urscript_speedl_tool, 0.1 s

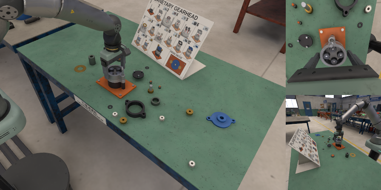R -110 604 754, 0 100 0, -65 0 -76, 92. Base. Camera 1509, 2 71 71, 100 -3 0

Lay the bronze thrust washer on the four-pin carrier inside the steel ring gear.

speedl(in_tool([0.000, 0.000, -0.034, 0.00, 0.00, 0.00]), a=5)
rq_move(31)
set_base([0.000, 0.000, 0.00])
